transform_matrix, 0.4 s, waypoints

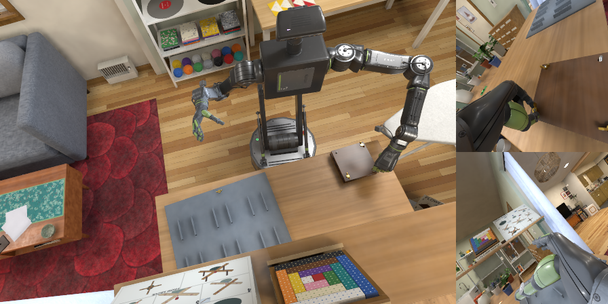R 316 -397 1211, 79 61 -8, 60 -73 32, 96, tips 15 -12 123, 21 106 124, 4 106 125, -13 107 122, -28 104 102. L 482 335 913, 0 0 -100, -75 66 0, 1, tips 15 -36 124, 15 -61 125, 7 -44 65, -10 -40 58, -21 -40 53. Base. Camera 893 -239 2226, -41 -9 -91, 9 99 -14
right matrix: -0.142 0.600 0.787 0.316 0.301 -0.731 0.612 -0.397 0.943 0.324 -0.077 1.211; gripper: 0.096; thumb: 0.015 -0.012 0.123; index: 0.021 0.106 0.124; middle: 0.004 0.106 0.125; ring: -0.013 0.107 0.122; little: -0.028 0.104 0.102
left matrix: -0.659 -0.752 0.003 0.482 -0.752 0.659 0.003 0.335 -0.004 0.000 -1.000 0.913; gripper: 0.001; thumb: 0.015 -0.036 0.124; index: 0.015 -0.061 0.125; middle: 0.007 -0.044 0.065; ring: -0.010 -0.040 0.058; little: -0.021 -0.040 0.053
base: 0.000 0.000 0.000

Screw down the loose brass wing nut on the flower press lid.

right matrix: -0.142 0.600 0.787 0.316 0.300 -0.732 0.612 -0.398 0.943 0.324 -0.076 1.210
left matrix: -0.988 -0.154 0.009 0.482 -0.154 0.988 0.008 0.335 -0.010 0.006 -1.000 0.912; gripper: 0.003; thumb: 0.014 -0.034 0.124; index: 0.015 -0.060 0.124; middle: 0.006 -0.044 0.069; ring: -0.010 -0.041 0.062; little: -0.022 -0.040 0.056
